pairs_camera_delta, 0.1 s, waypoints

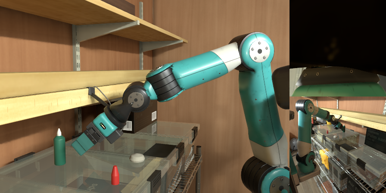R -157 123 705, -73 65 19, 17 -10 98, 71. Camera 413, 0 -99 -11

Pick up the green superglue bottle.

position x=-12 y=+2 z=-2 rotation rx=+0.0 ry=+0.3 rz=-0.3 grip=-3
